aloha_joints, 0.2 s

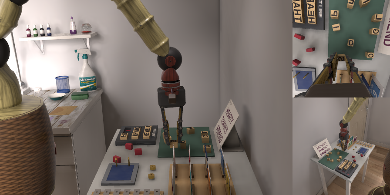R joints 17 30 33 84 0 33 -91, 601 -174 68, 0 0 -100, 96 -28 0, 26. Torso joints 238. Base. Camera 178 -1300 550, 27 92 -27, 95 -30 -6
[0.297, 0.517, 0.570, 1.472, 0.002, 0.573, -1.591, 0.19, 0.238, 0.000, 0.000, 0.000]

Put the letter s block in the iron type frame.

[0.271, 0.483, 0.571, 1.499, 0.001, 0.580, -1.320, 0.18, 0.238, 0.000, 0.000, 0.000]
